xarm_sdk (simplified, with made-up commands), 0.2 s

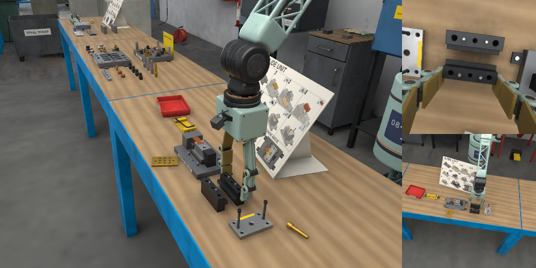R 900 36 44, -1 0 -100, -1 -100 0, 95. Camera 1316 643 580, -40 -79 -47, -90 44 1
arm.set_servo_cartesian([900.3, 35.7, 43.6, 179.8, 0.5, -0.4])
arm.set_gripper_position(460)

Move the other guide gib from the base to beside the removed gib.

arm.set_servo_cartesian([899.6, 35.5, 41.6, 179.9, 0.4, -0.4])
arm.set_gripper_position(534)
